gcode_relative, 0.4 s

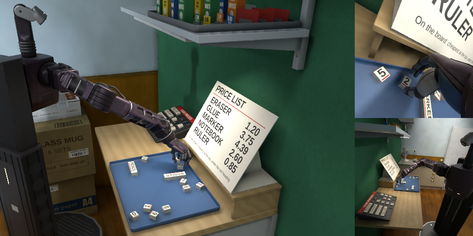R 220 -664 42, 0 0 -100, 34 -94 0, 31, tips 12 18 104, 20 61 105, 6 61 105, -8 34 56, -18 32 50. Base. Camera -800 -1221 758, 80 45 -40, 49 -87 1

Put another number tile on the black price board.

G91 G1 X-0.1 Y0.1 Z-14.9 A0.0 B0.0 C0.2 S22.2
M100 (thumb) -0.1 4.2 0.0
M100 (index) 0.0 -4.0 0.0
M100 (middle) -1.0 -5.1 0.0
